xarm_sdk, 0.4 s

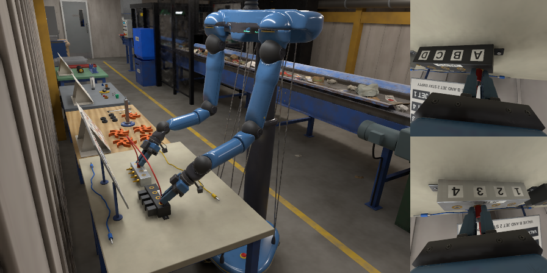R 583 -158 69, 71 16 -69, -22 98 0, 14. L 631 208 68, 65 -33 -68, 46 89 1, 14. Base. Camera 1111 1211 795, -52 -77 -37, -83 56 1
right.set_servo_cartesian([582.9, -157.9, 69.0, -179.7, 46.7, -167.2])
right.set_gripper_position(130)
left.set_servo_cartesian([630.7, 208.0, 68.5, 179.4, 46.8, 152.2])
left.set_gripper_position(130)
base.move(0.0, 0.0, 0.0)

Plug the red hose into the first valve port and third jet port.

right.set_servo_cartesian([583.3, -157.8, 64.8, -179.8, 45.0, -167.2])
right.set_gripper_position(0)
left.set_servo_cartesian([631.2, 208.0, 64.7, 179.9, 45.0, 152.4])
left.set_gripper_position(0)
base.move(0.2, -0.2, 0.0)
